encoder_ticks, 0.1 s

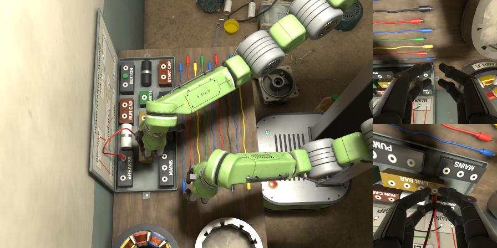R joints -31 46 14 36 146 99 76, 654 120 97, 24 6 -97, -25 97 0, 13, tips 18 -14 147, 18 14 147, -18 6 145, -18 -10 146. L joints 10 -14 53 83 131 139 25, 513 256 136, 26 -2 -97, 7 100 0, 13, tips 18 15 147, 18 -14 147, -18 -15 147, -18 15 146. Torso joints 750. Base. Camera 522 465 1274, 1 -33 -94, -100 3 -2
1700,2575,2206,2456,3705,3171,2912,13,18,-14,147,18,14,147,-18,6,145,-18,-10,146,2159,1891,2654,2997,3540,3624,2331,13,18,15,147,18,-14,147,-18,-15,147,-18,15,146,750,0,0,2048

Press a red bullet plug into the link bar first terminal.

1702,2574,2198,2457,3713,3154,2919,13,18,-14,147,18,15,147,-18,-15,132,-18,5,139,2159,1891,2654,2997,3539,3625,2331,13,18,15,147,18,-14,146,-18,-14,147,-18,15,147,750,0,0,2048
